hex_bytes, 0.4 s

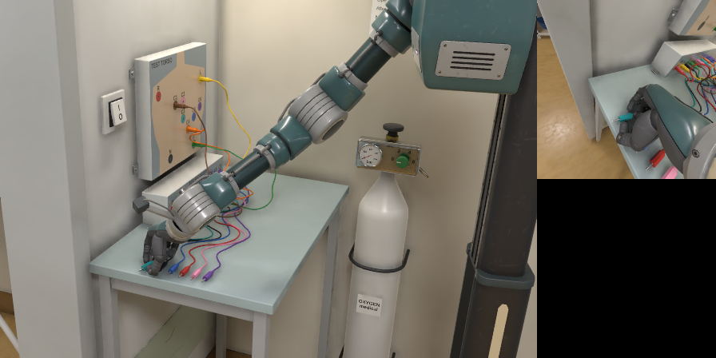R -230 660 1159, -32 94 -12, -34 0 94, 13, tips 17 27 107, 17 67 108, 6 43 74, -10 40 66, -21 39 59. Base. Camera 656, 2 36 93, 100 -4 0

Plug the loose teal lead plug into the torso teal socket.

800800800800800800EEF8018408008017B2801800800800800800800800800800800800800
